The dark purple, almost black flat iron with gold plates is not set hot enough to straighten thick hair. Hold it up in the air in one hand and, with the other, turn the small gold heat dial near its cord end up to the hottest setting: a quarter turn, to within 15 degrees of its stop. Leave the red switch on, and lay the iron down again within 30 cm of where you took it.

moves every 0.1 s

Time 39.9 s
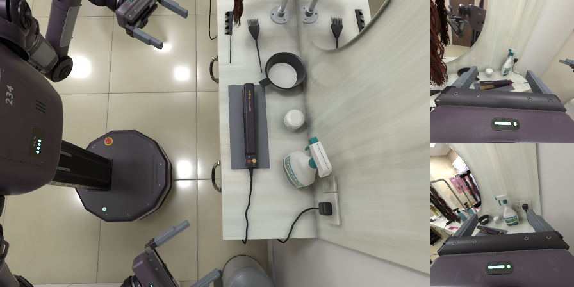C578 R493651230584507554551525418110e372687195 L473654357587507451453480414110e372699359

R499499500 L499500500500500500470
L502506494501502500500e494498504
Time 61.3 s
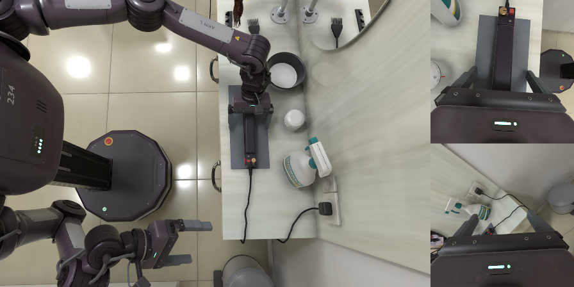C578 R490675229584554496458560432110e393701241 L527727315501587450400501498110e456644367

hold
hold
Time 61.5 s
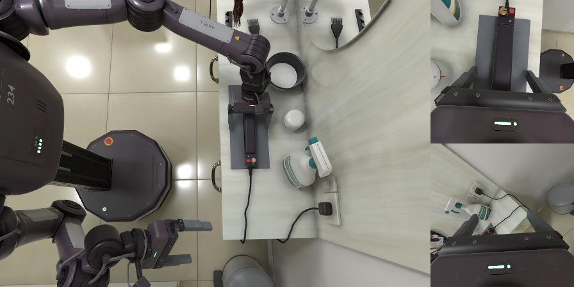C578 R490675229584554496458560432110e393701241 L527727315501587450400501498110e456644367

hold
hold
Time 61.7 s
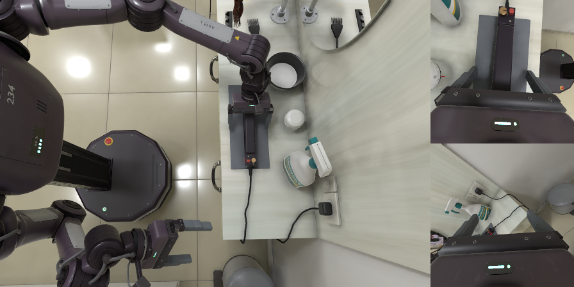C578 R490675229584554496458560432110e393701241 L527727315501587450400501498110e456644367

hold
L498493500
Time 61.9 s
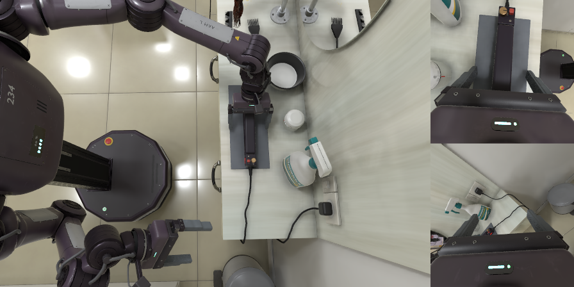C578 R490675229584554496458560432110e393701241 L527727315501587450400500498110e456644367

L497483500
L496474500499499498500
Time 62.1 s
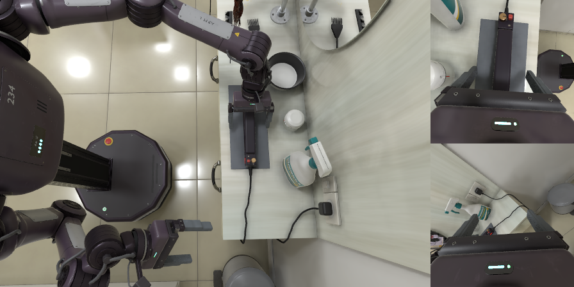C578 R490675229584554496458560432110e393701241 L527724315502587450400501498110e456643369

L493466501497498496500
L490462503495497494500
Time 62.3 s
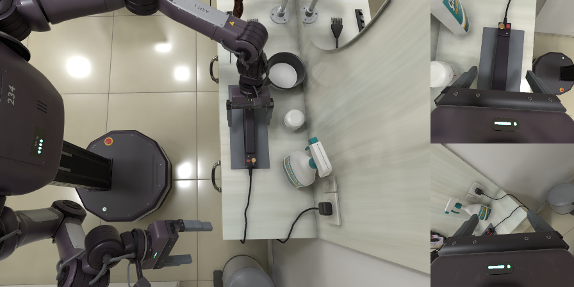C578 R490675229584554496458560432110e393701241 L525715315506585448400505496110e453642376

L486460504493495491500e475506546
Re501501495 L484463504491494489500
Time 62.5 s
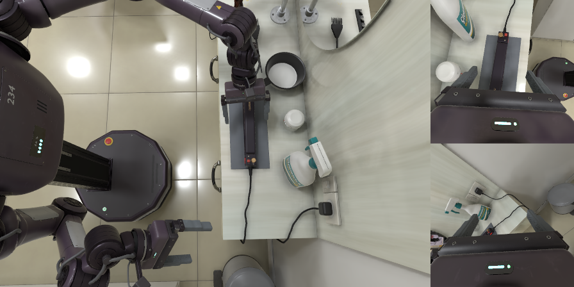C578 R490675229584554496458560432110e393701243 L522706316515581444401512491110e448642387

L483469504490493488500
L483475503490493487500
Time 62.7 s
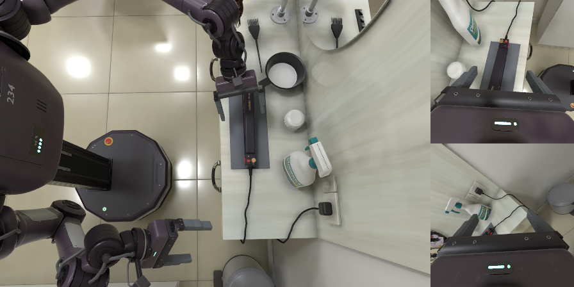C578 R490675229584554496458560431110e392701241 L519700317526575439403521484110e440645397

L484480503491493488500
L485484503491494490500
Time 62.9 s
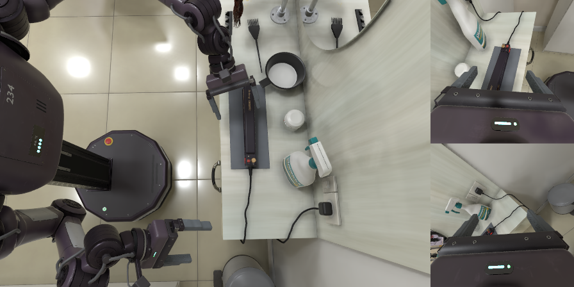C578 R490675229584554496458560431110e393701242 L516696318536568436407528477110e431646404

L487487502492495491500
L491491501495497493500
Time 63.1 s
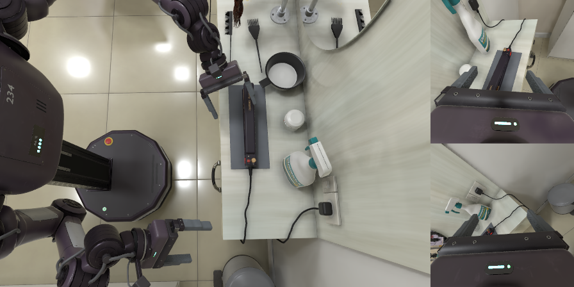C578 R490675229584554496458560431110e393701242 L514694319541563434409531474110e425647409

L495496500
hold
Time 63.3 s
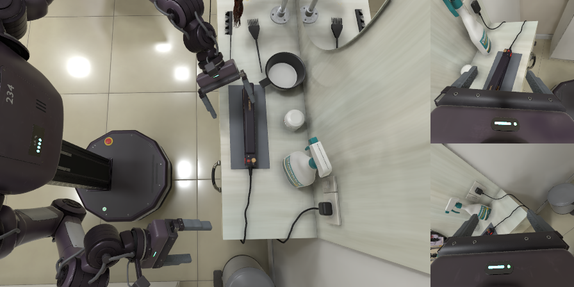C578 R490675229584554496458560431110e393701242 L512693319543561434410534472110e422647410

hold
hold
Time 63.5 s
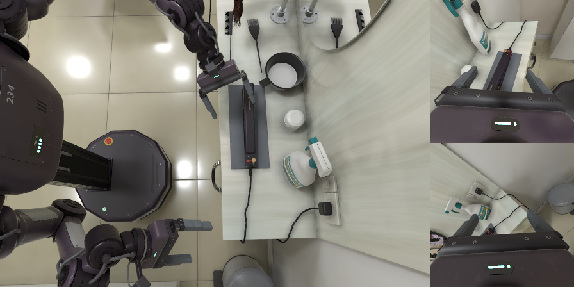C578 R490675229584554496458560431110e393701242 L513693319543561433410533472110e422647410

hold
R498499499
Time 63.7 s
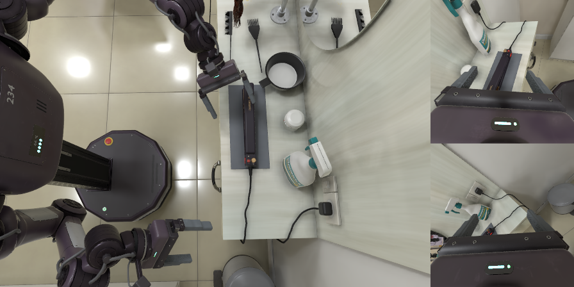C578 R490675229584554496458560431110e393701242 L513693319543561433410533472110e422647410

L499500499
L500500499
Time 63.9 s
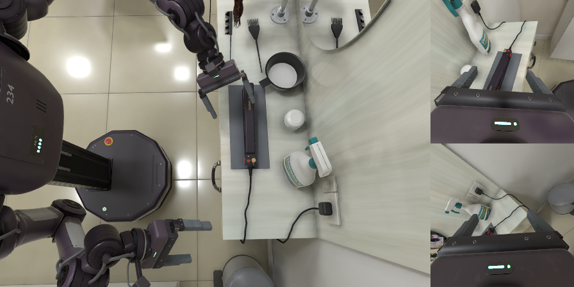C578 R490675229584554496458560431110e393701241 L513693319543561433410533472110e422647410

hold
hold
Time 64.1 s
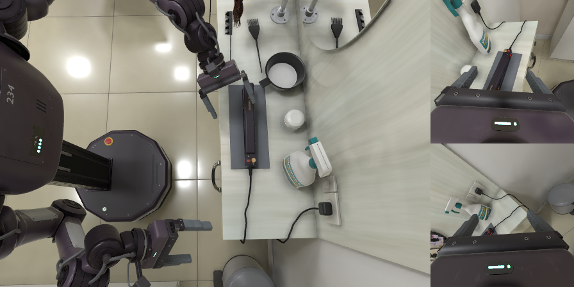C578 R490675229584554496458560431110e393701241 L513693319543561433410533472110e423647410

hold
hold
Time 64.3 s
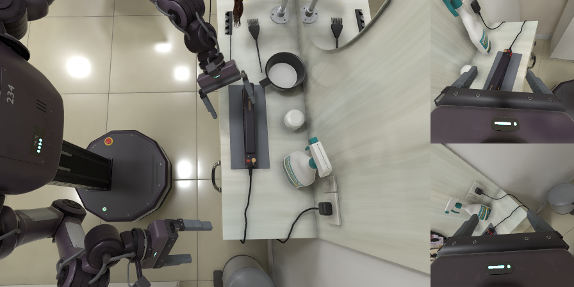C578 R490675229584554496458560431110e393701241 L513693319543561433410533472110e423647410

hold
hold
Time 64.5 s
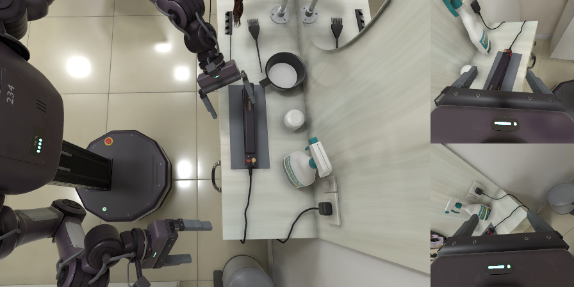C578 R490675229584554496458560431110e393701241 L513693319543561433410533472110e423647410

hold
hold
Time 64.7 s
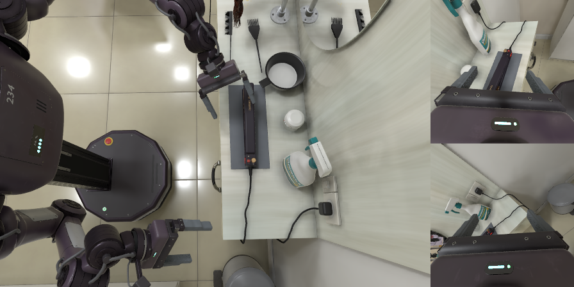C578 R490675229584554496458560431110e393701241 L513693319543561433410533472110e423647410

hold
hold
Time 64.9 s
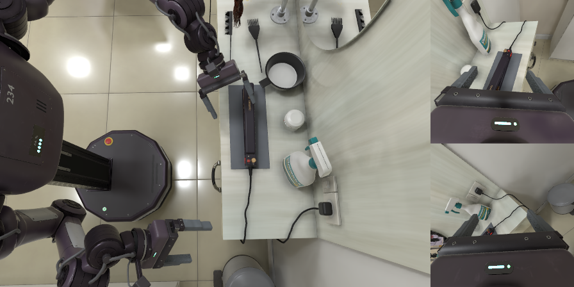C578 R490675229584554496458560431110e393701241 L513693319543561433410533472110e423647410

hold
hold
